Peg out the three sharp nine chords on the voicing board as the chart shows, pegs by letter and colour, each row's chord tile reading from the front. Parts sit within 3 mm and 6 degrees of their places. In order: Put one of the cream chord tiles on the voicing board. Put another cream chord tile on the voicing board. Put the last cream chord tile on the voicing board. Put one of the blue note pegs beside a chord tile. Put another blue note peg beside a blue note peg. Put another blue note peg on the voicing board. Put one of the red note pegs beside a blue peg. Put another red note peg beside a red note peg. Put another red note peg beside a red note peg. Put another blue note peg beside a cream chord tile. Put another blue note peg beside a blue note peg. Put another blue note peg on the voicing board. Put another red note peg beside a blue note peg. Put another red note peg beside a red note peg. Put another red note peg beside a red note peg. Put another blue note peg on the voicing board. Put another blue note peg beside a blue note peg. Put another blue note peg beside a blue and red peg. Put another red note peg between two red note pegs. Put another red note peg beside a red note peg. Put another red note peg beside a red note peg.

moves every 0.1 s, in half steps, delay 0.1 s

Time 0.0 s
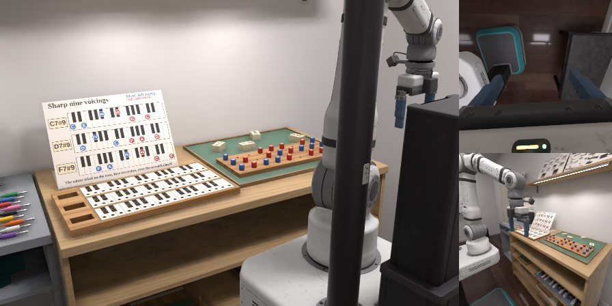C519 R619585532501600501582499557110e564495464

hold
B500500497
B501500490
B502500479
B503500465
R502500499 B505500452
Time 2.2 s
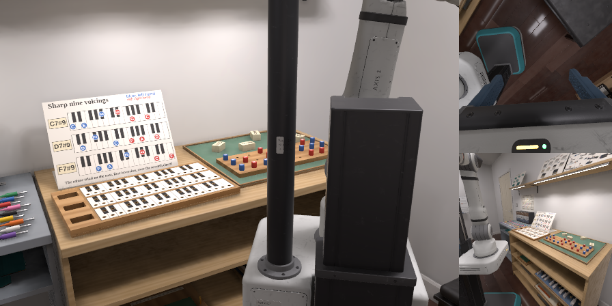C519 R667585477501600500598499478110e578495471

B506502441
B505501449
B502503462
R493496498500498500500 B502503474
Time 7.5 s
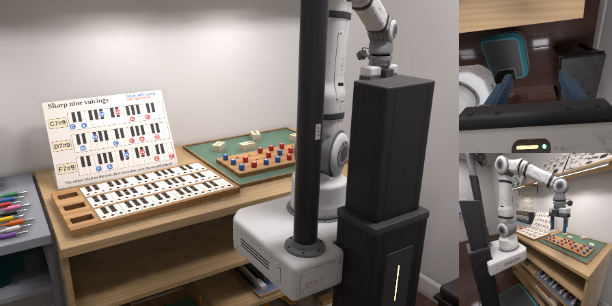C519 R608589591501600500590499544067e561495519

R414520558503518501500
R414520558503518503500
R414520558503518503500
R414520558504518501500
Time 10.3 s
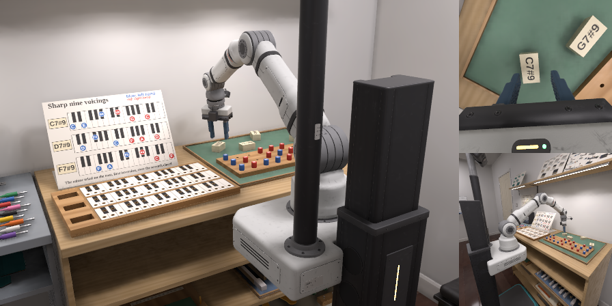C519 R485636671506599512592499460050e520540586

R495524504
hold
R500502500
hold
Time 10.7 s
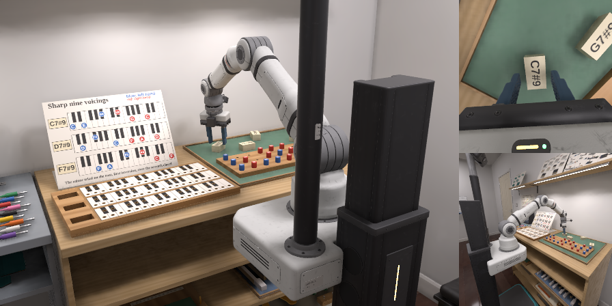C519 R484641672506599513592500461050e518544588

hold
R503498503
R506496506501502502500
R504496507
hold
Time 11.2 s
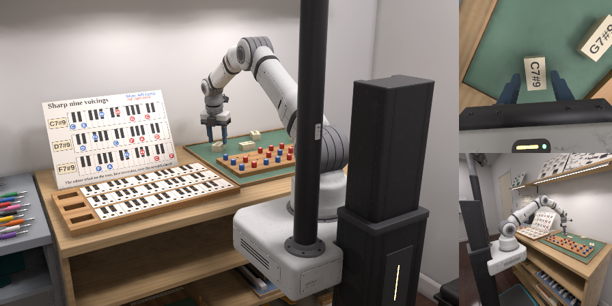C519 R485640673505599513592500460050e519545589

R500508500
R501518497
R502518499
R500510500
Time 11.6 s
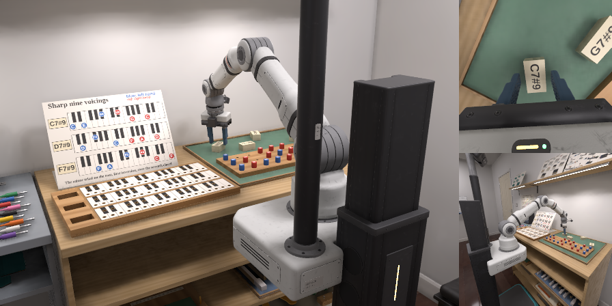C519 R485642673505599513592500460050e519545589

R500504500
hold
R499500498500500500460
R499500498500500500460
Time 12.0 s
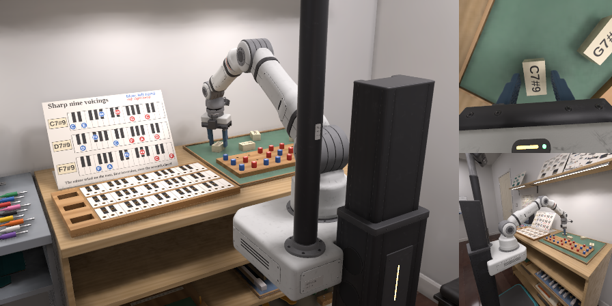C519 R485644673505599513592500460050e518546590

R500498500500500500460
R500498500500500500460
R500500500500500500465
hold
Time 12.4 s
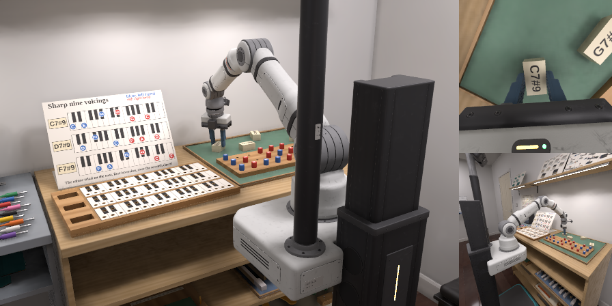C519 R485643673505599513592500460033e518546590

R500498500
R500494500
R500486500
R500474500
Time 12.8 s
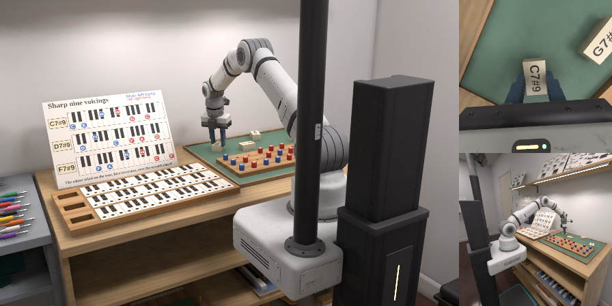C519 R485642673505599513592500460033e519545589

R499466498
R499454484
R495446466499496498500
R482452440499486498500
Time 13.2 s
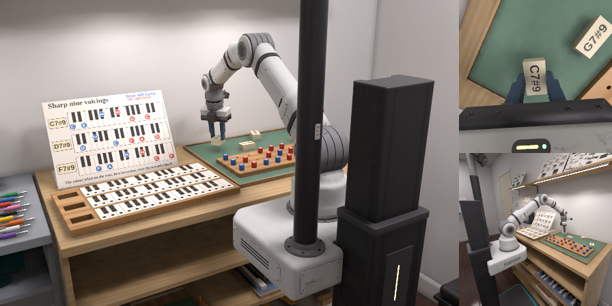C519 R485634671505599513592500460033e519542587

R470468421500476500500
R463482420500468500500
R462490428498464501500
R458498438498462501500
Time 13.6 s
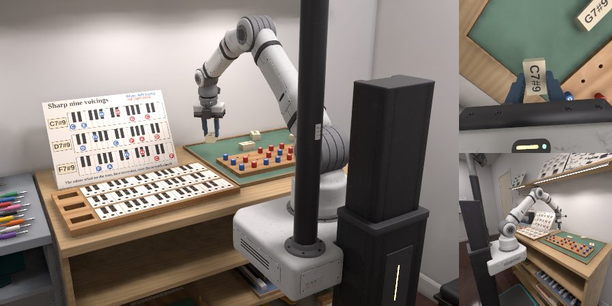C519 R477628653503599514598500483033e518527574

R455500441498462501500
R453498442500462500500
R451498442500464500500
R450498443498464501500
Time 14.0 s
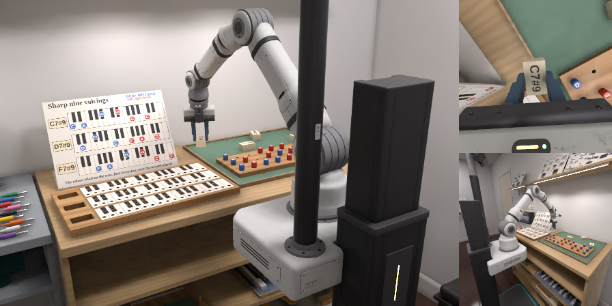C519 R467628640499599514599500511033e515523567

R450500445498462501500
R448500445500462500500
R447498448501462502500
R447498448500464500500
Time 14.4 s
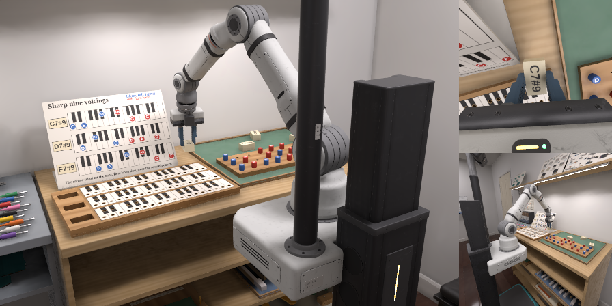C519 R455628628495599513592500539033e511521561

R447500448498464501500
R445500449498462501500
R445500449500462500500
R443500449500464500500
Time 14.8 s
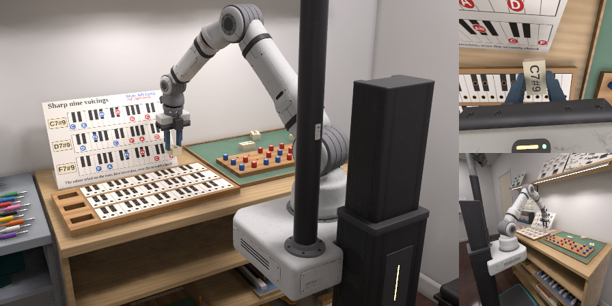C519 R444628617492599511578500563033e506521557

R443500449498464501500
R444498451499462503500
R444498451501462502500
R444498451500462500500
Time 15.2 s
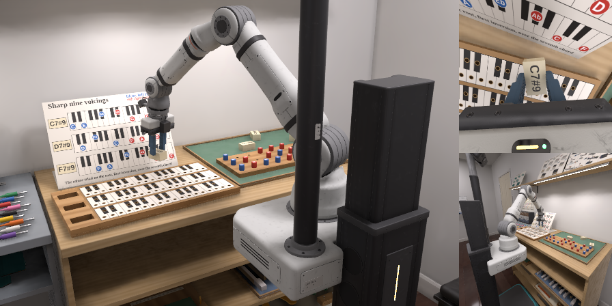C519 R431628606488599508557500582033e501522553

R442500452500462500500
R443500454498464501500
R443500454498464501500
R442500452501462502500
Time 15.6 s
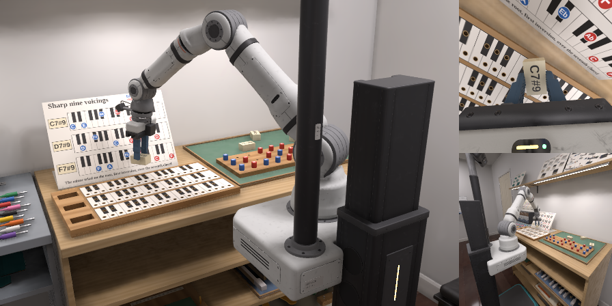C519 R419628595487599504531500595033e495525549

R442500452501462502500
R443498454500464500500
R441498454500464500500
R441500454498462501500
